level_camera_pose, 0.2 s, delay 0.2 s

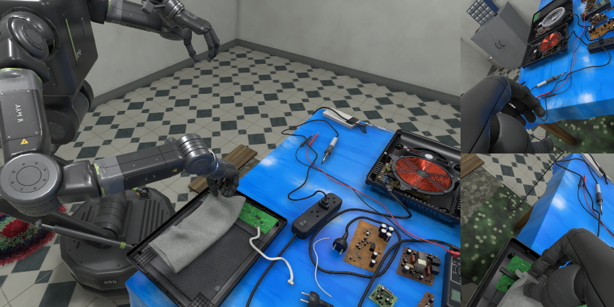R -36 619 596, -3 100 -4, 63 5 77, 3, tips 15 35 126, 20 53 126, 4 52 127, -13 47 122, -28 49 109. L -84 342 888, 17 98 -5, -96 17 24, 28, tips 15 -25 124, 21 -68 125, 4 -68 125, -12 -69 122, -28 -71 109. Camera 667, 0 63 78, 100 0 0
R491655399497600496563505577003t500500500i500500500m500500500r500500500l500500500 L479585472517598495404517524028t500500500i500500500m500500500r500500500l500500500

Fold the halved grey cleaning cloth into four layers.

R494657400497600496563505577000t502525491i499487495m501491496 Lm500499500l500500501
